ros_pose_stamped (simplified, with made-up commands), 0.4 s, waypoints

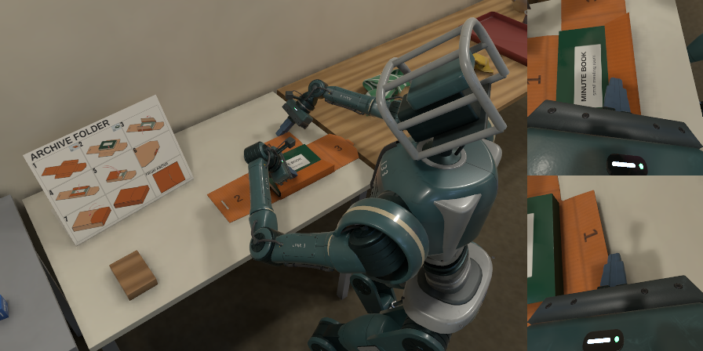R 629 -266 22, 36 61 -70, 91 -39 13, 0. L 463 -100 42, -20 -61 -76, -80 55 -23, 0. Base. Camera -117 800 1098, 44 -56 -70, -81 -59 -3
right_pose: {position: {x: 0.6289, y: -0.2659, z: 0.0222}, orientation: {x: -0.756, y: -0.528, z: -0.351, w: 0.161}}
right_gripper: {position: 0.0000}
left_pose: {position: {x: 0.4634, y: -0.1004, z: 0.0421}, orientation: {x: 0.401, y: -0.849, z: 0.250, w: 0.236}}
left_gripper: {position: 0.0000}
base: {forward: 0.0000, left: 0.0000, turn_left: 0.000}

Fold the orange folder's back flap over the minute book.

right_pose: {position: {x: 0.6154, y: -0.2637, z: 0.0520}, orientation: {x: -0.864, y: -0.326, z: -0.294, w: 0.245}}
left_pose: {position: {x: 0.4612, y: -0.0973, z: 0.0204}, orientation: {x: 0.408, y: -0.852, z: 0.233, w: 0.231}}
base: {forward: 0.0000, left: -0.0001, turn_left: 0.000}
